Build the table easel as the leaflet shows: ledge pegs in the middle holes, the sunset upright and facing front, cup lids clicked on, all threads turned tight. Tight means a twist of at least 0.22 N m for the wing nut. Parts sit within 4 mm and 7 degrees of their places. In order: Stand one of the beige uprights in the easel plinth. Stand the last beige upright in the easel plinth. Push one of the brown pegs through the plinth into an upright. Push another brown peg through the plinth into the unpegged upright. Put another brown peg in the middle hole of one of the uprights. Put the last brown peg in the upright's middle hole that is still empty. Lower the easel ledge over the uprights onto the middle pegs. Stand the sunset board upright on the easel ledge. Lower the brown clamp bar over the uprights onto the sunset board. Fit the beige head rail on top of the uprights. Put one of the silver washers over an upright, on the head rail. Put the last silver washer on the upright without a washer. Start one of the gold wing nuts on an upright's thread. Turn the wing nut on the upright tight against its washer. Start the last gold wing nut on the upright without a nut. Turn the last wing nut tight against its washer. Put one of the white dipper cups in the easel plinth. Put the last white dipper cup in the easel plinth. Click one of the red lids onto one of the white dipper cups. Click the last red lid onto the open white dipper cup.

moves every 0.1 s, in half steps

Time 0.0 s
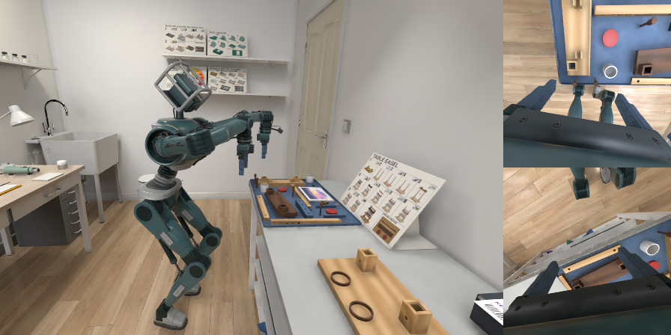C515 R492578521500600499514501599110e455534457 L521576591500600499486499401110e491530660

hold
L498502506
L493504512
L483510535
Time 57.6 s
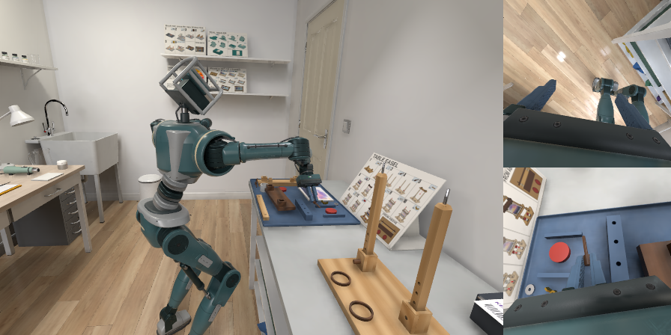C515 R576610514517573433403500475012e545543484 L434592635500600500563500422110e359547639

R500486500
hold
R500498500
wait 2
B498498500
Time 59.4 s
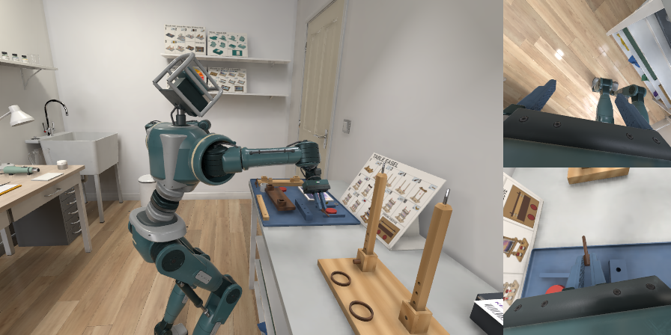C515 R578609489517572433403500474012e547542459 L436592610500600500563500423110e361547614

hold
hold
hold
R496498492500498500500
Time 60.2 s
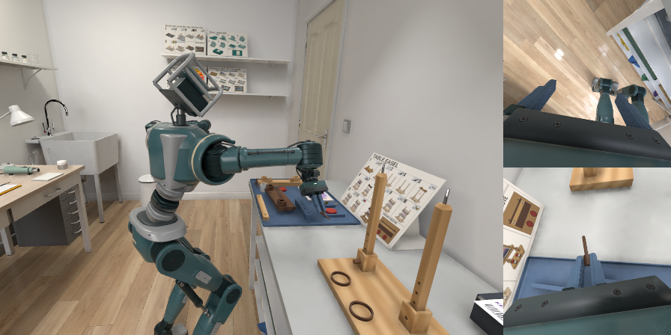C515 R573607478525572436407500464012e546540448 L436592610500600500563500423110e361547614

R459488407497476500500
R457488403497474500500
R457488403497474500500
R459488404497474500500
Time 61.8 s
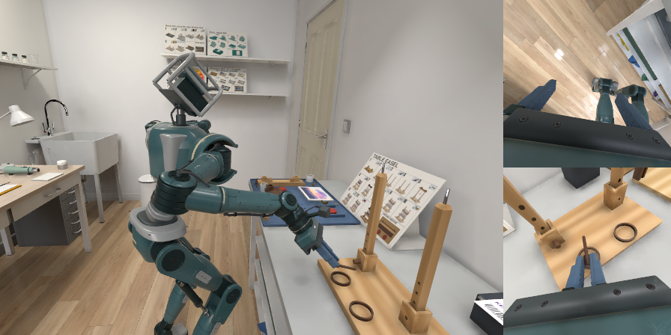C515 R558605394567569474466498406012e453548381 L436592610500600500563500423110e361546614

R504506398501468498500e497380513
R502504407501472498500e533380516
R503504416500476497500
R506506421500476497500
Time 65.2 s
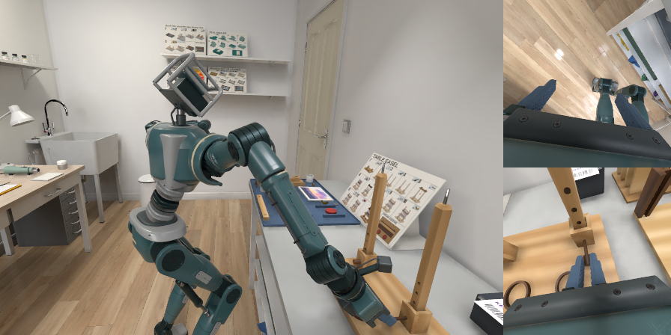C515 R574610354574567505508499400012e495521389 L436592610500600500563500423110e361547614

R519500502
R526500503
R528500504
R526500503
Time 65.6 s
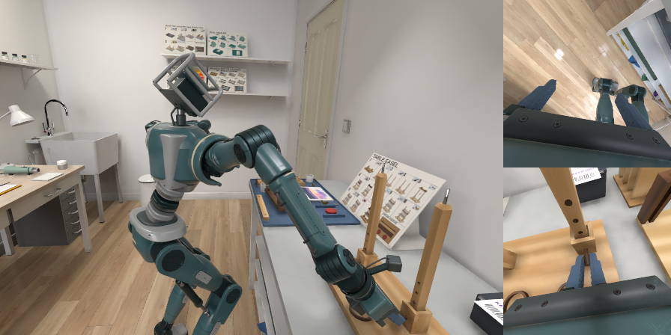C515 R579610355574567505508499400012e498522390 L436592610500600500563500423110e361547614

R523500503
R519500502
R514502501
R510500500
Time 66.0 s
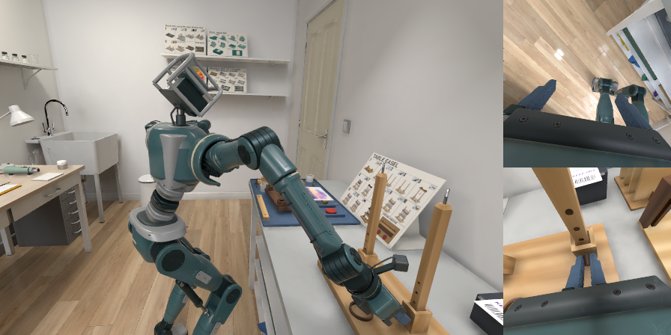C515 R582610355573568505508499400012e501523391 L436592610500600500563499423110e361547614

hold
R509502502
hold
hold
R503500500500500500518
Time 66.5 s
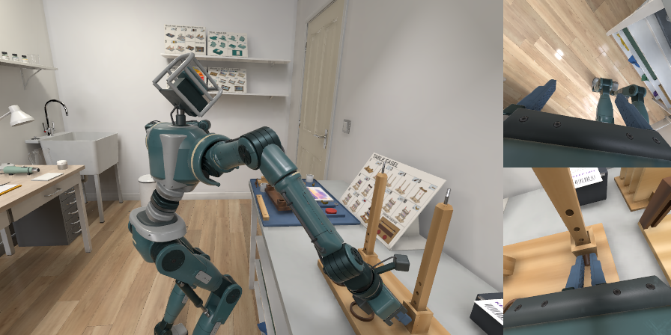C515 R583610355573568505508499400012e501523391 L436592610500600500563500423110e361547614

R500498500
R496496499
R491492498
R481484498
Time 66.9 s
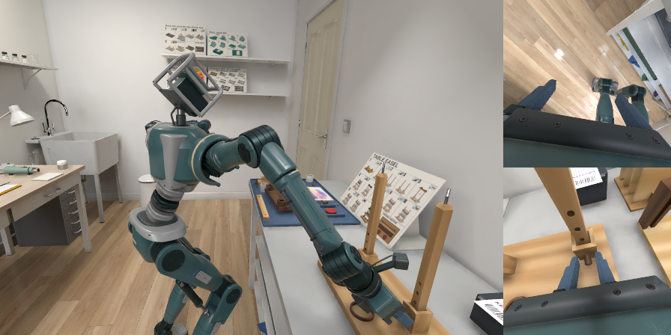C515 R582609355573568505508499400030e501522391 L436592610500600500563500423110e361547614

R471476498e471476498
R468472498
R471474498
R480482497
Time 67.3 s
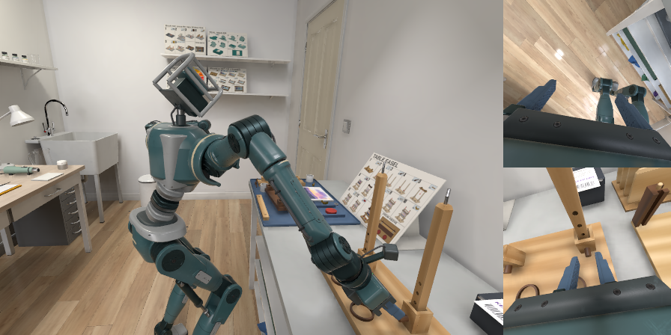C515 R576604355573568505508499400030e495517391 L436592610500600500563500423110e361547614

R488490499
R494498501
hold
hold
hold
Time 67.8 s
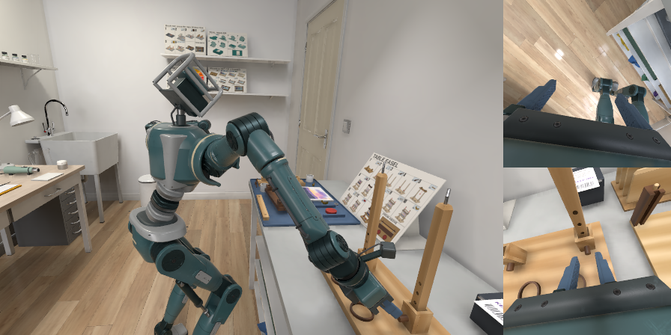C515 R574603354573568505508499400030e494515391 L436592610500600500563500423110e361547614

R500500510500502500518
R498500522500508500500
R494498546499518502500
R491498572500524503500
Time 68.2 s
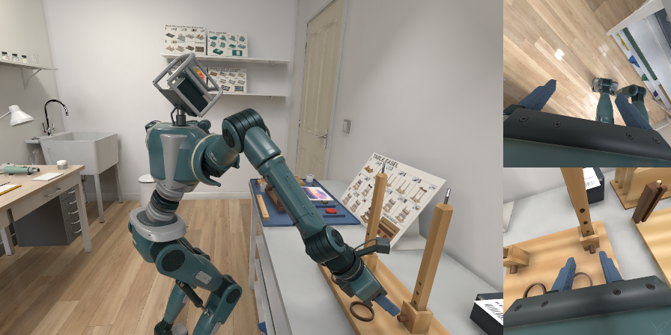C515 R574603358573568502504499400044e490512392 L436592610500600500563500423110e361547614

R490500581500526503500
R488502580501526506500e403548459
R487502584502528507500e414574457
R485502593501532506500e449580468
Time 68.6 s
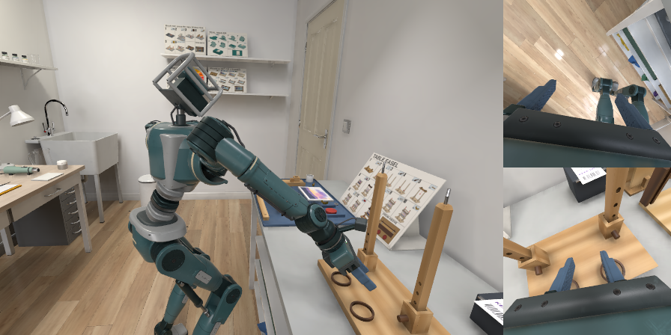C515 R571603378570570486482499402048e472521385 L436592609500600500563500423110e361546614

R486500601499536504500e492568478
R487498604502536504500
R488500603502536504500
R492502603502536507500
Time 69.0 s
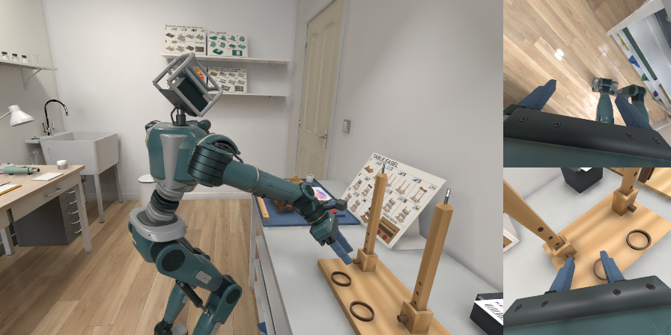C515 R568602400562572469456499410048e476533381 L436592610500600500563500423110e361547614

R502502604504536508500
R515504604507534511500
R524504605509534512500
R528504604509534512500
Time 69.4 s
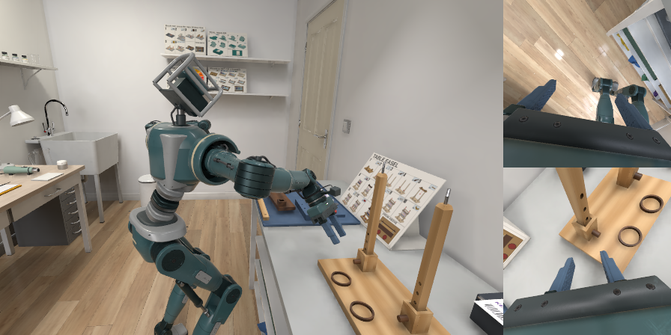C515 R571602423548577458435499424048e503542387 L436592610500600500563500423110e361547614

R528504604510534510500
R528502606513534510500
R528502606513532510500
R530502608511532509500e586526594
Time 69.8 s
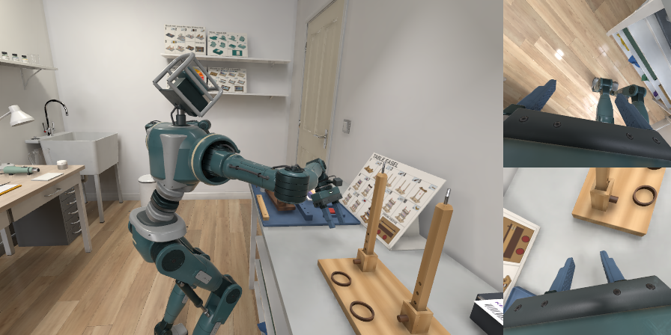C515 R577602446530584455418499443048e527551404 L436592610500600500563500423110e361547614

R528502609512532507500e574520599
R528500609513532506500e563512601
R527502608513532506500e552512602
R527500611516534505500
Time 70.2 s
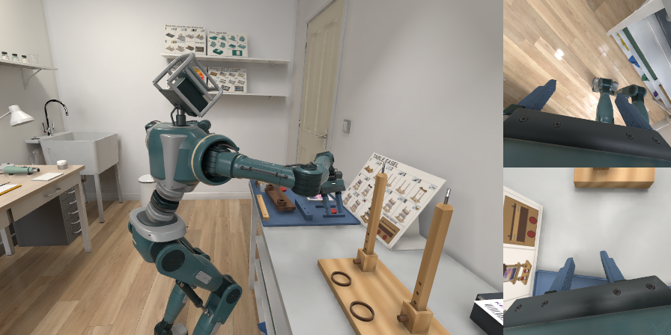C515 R584603470515589457406499465048e541554426 L436592610500600500563500423110e361547614

R523502613518534504500
R523502613517532501500
R524502608517532501500
R523502600517530501500
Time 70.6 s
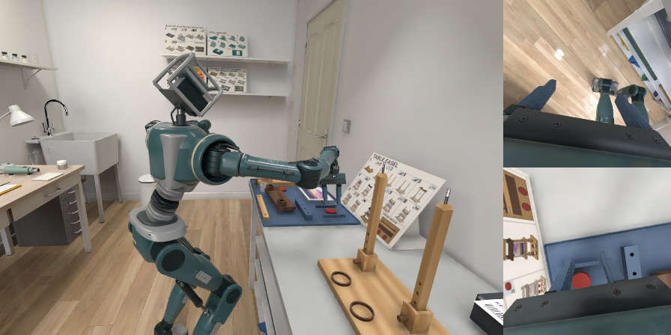C515 R589603494503594466400499490048e547556449 L436592610500600500563500423110e361546614

R518500583514524498500
R512500553510516497500
R507500526
R504500508501502498500
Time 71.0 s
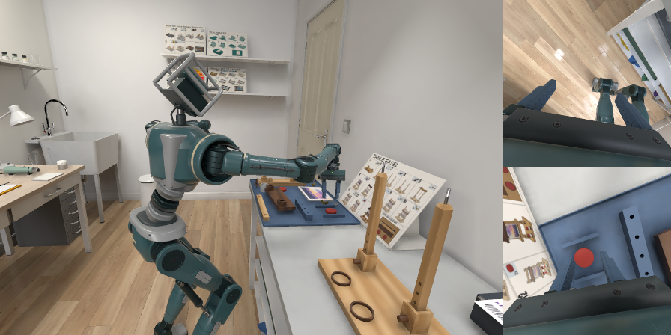C515 R591603507499596473400500503048e547556462 L436592610500600500563500423110e361546614

hold
R501500498
hold
B500501500
B500504501
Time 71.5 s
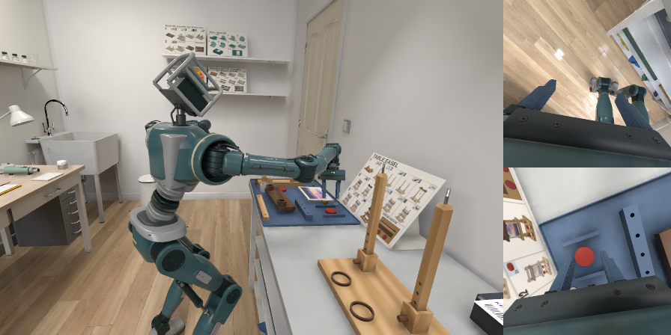C515 R592603507500596473400500504048e547556462 L436592610500600500563500423110e361546614

B500509502
B501515502
B501520503
B501524504
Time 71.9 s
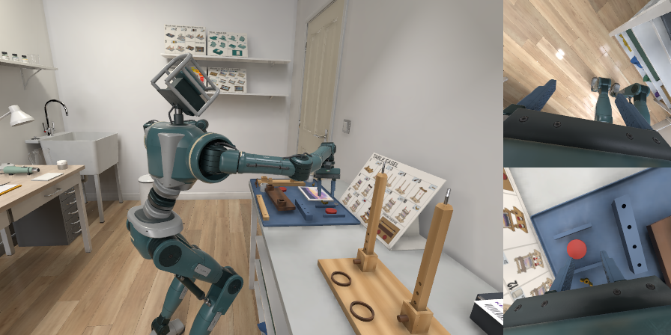C515 R587603514500596473400500503048e544556467 L431592615500600500564500423110e356546618

B500528505
B500531505
B500534506
B501536506
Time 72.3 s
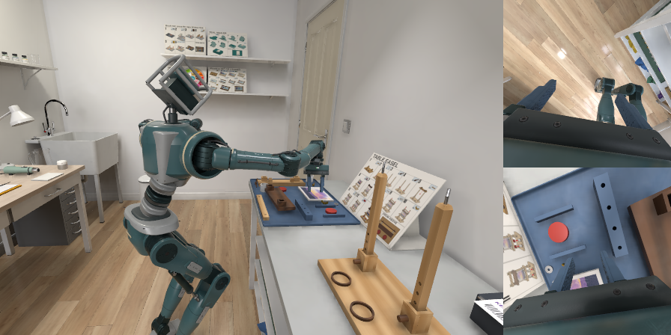C515 R578603528500596473400500501048e536556480 L420592626500600500565500424110e346546628

B501536506
B501536506
B500535506
B500534506
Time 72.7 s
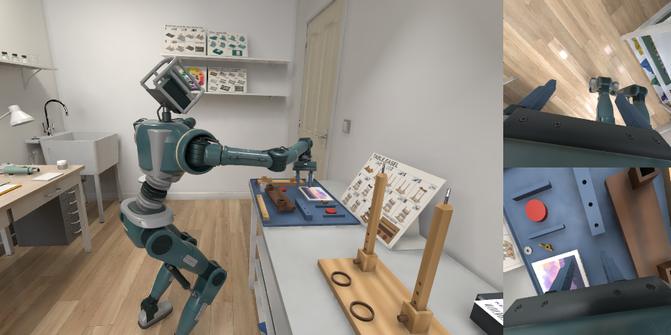C515 R568603543501596473400501499048e526556494 L407592639500600500567500425110e334546639

B501532506
B501529505
B501525504
B500520503
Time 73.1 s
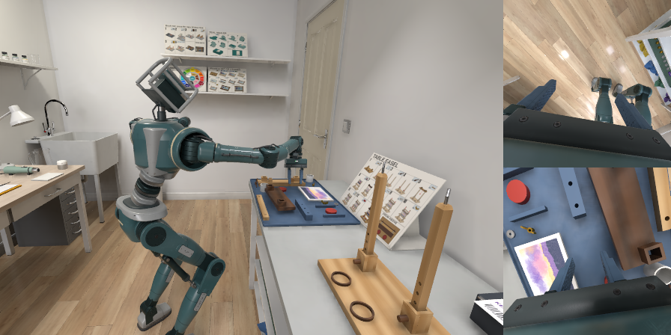C515 R559603554501596473400501498048e518556506 L398592648500600500568499426110e324546647

B500515503
B500510502
hold
B500503500
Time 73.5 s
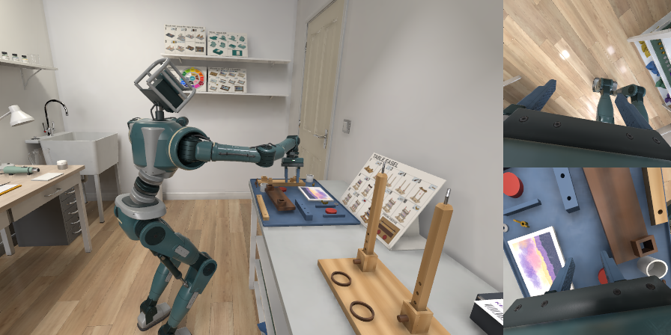C515 R557603558501596473400501497048e515556510 L395592651500600500568499427110e320546650

B501506501
B501512502
B501518503
B502523504
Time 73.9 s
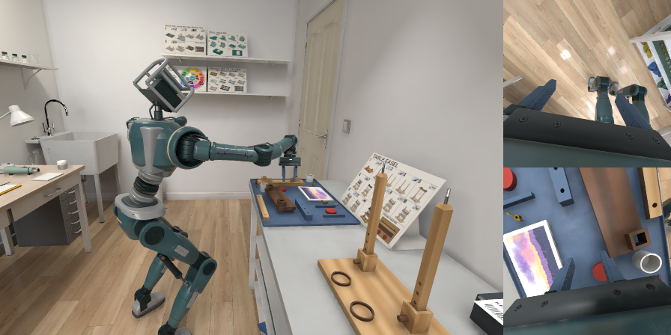C515 R553603563501596473400500497048e512556514 L391592655500600500569500427110e316546654

B503527505
B503530506
B502533506
B503535506
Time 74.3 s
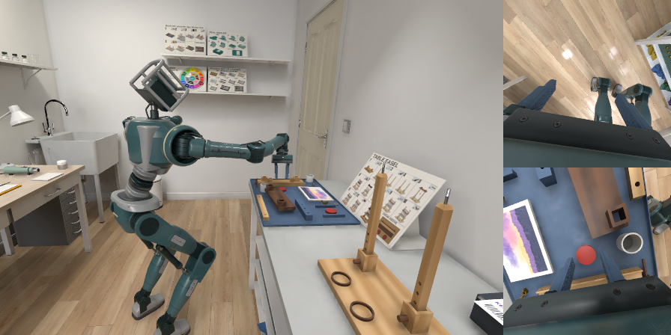C515 R544603577502596473400500495048e505556526 L380592666500600500570500428110e306546663

B503536506
B503536506
B503535506
R500500500 B503533506
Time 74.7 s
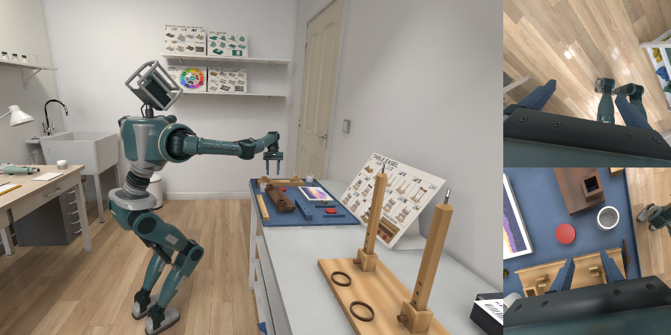C515 R534603592502596473400501493048e495556541 L368592678500600500571500430110e294546673

B502531506
B502528505
B502524504
B502519504
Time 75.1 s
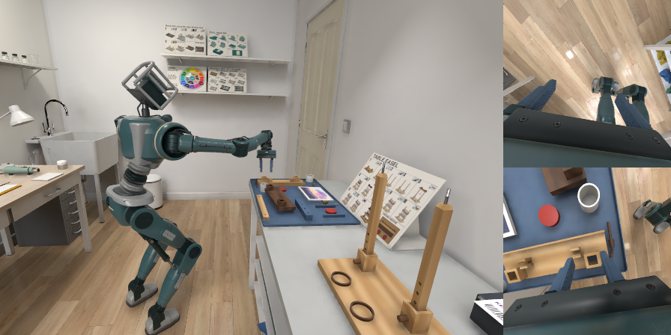C515 R526603604503596473400501492048e487556552 L359592687501600500572499431110e284546682

B501513503
B501508501
hold
hold
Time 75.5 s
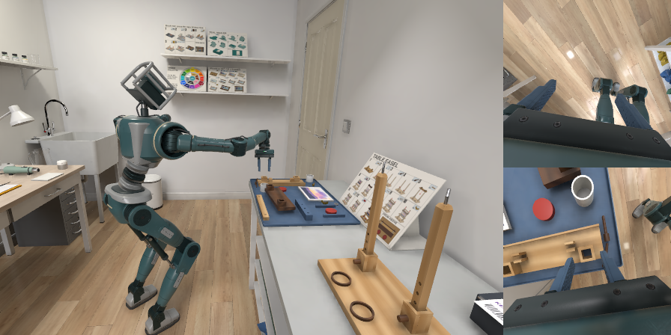C515 R524603606503596473400501491048e485556556 L356592689501600500572499431110e281546684

hold
hold
hold
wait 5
R500504500
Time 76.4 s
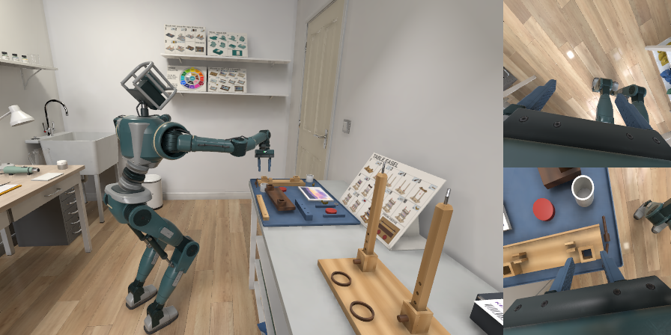C515 R524603606503596473400501491048e485556556 L356592689500600500572500431110e281546684

R500512500
R500524500
R503534500
R503540500
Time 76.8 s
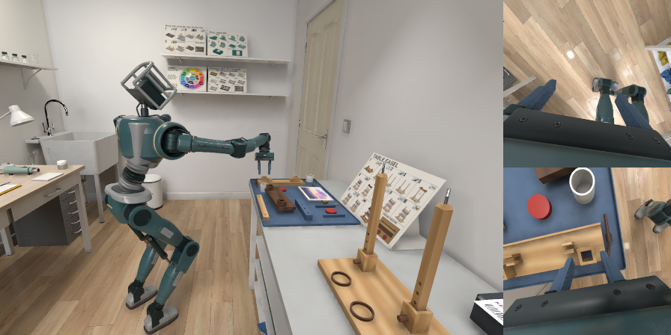C515 R524609606503596473400501491048e485558556 L356592689500600500572500431110e281546684

R502538501
R500530500
R500522500
R500514500
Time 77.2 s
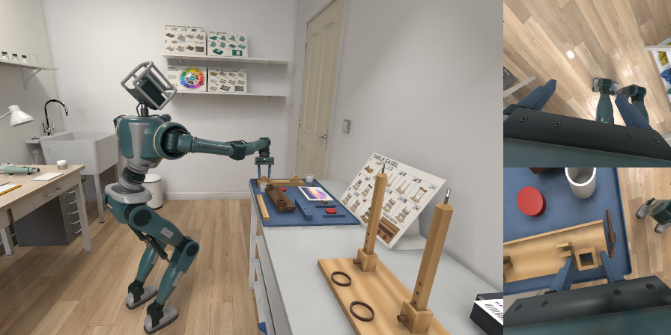C515 R524615606503596473400500491048e484561556 L356592689500600500572500431110e281546684

R500508500
R500504500
R500502500500502500500
R500500500500502500460
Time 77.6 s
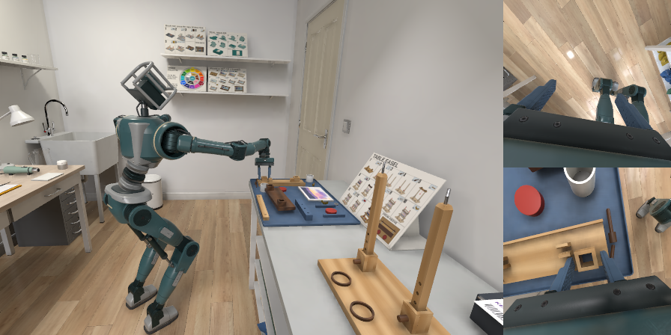C515 R524616606503596473400501492048e484561557 L356592689500600500572500431110e281546684

R500500500500500500460
R500500500500500500460
R500500500500500500462
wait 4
R503500500
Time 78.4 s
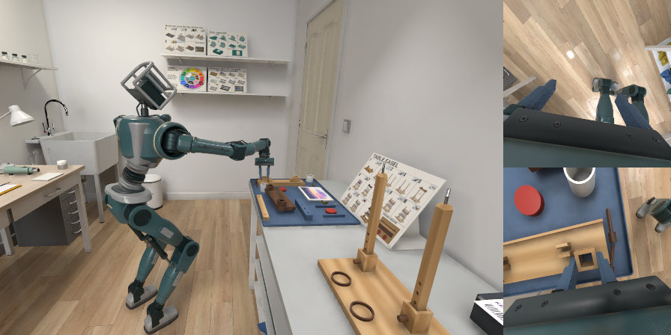C515 R524616606503596473400501492033e484561557 L356592689500600500572500431110e281546684

R506500499
R511500499
R517500498
R521500499
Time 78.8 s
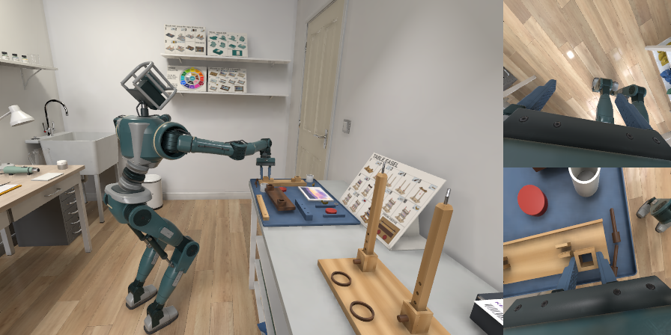C515 R526616606503596473400500492033e484561558 L356592689500600500572500431110e281546684

R521500496
R515500497
R508500499
R504500501
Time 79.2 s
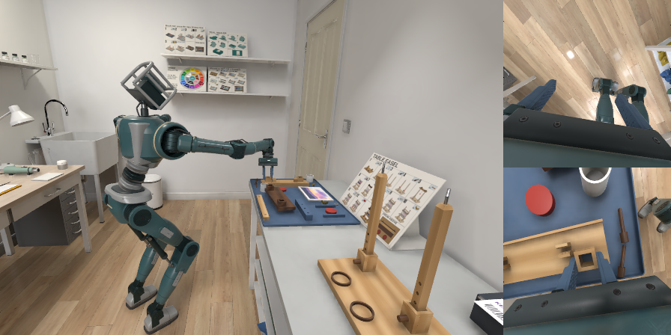C515 R530616605502596473400500492033e483560560 L356592689500600500572500431110e281546684

hold
hold
R500500500500500500510
hold
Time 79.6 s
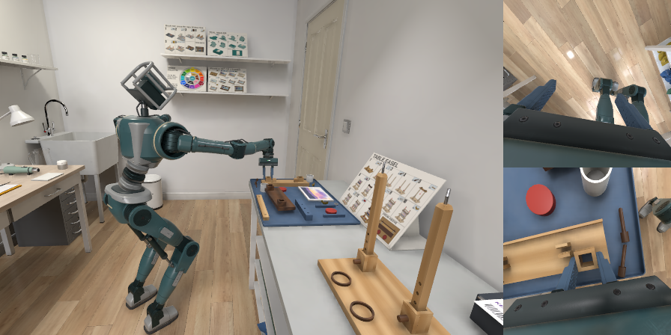C515 R530616606502596473400500492038e483560560 L356592689500600500572500431110e281546684

R500496500
R500488500
R500476500
R500464500
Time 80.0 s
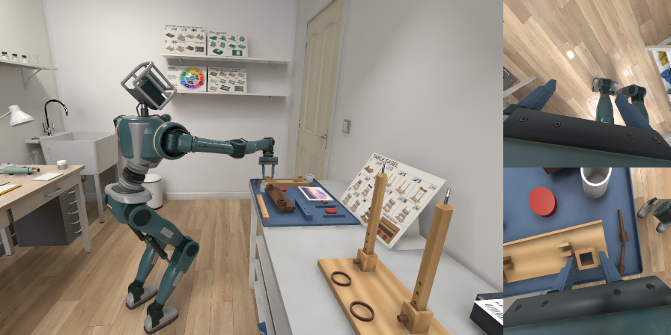C515 R530614606502596473400500492043e484559560 L356592689500600500572500431110e281546684

R498460499
R500460500
R500472500
R499484502
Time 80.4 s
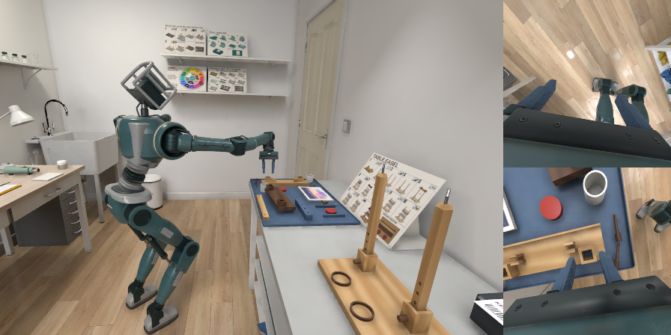C515 R530605605502596473400500492043e484556560 L356592689500600500572500431110e281546684

hold
hold
hold
R494500498497500500476
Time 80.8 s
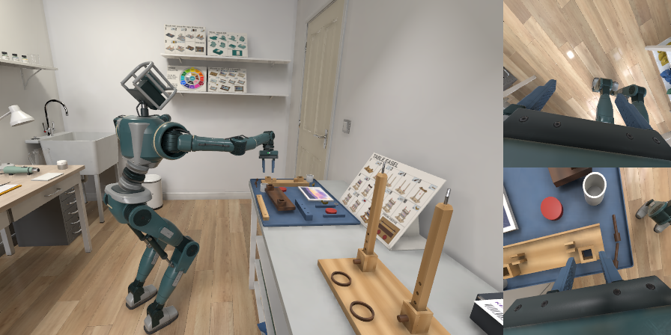C515 R530604606502596473400500492043e484555560 L356592689500600500572500431110e281546684

R484500495494500501500
R466502491486502499500
R450504486478502498500
R444504484473502499500e500500497
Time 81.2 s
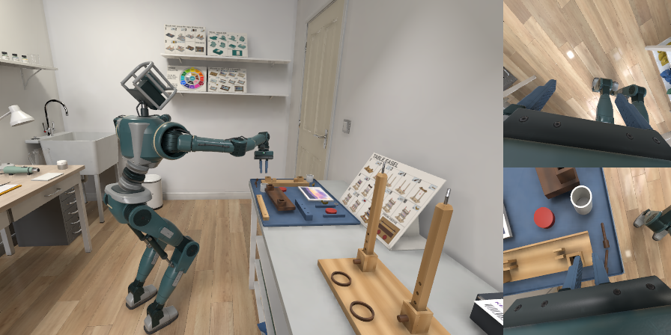C515 R521605603503592462400500493019e484557558 L356592689500600500572500431110e281546684

R447502483468502498500e498484509
R457502484466502498500e498468529
R470504484467502500500e494458536
R481502485470504499500e492464539
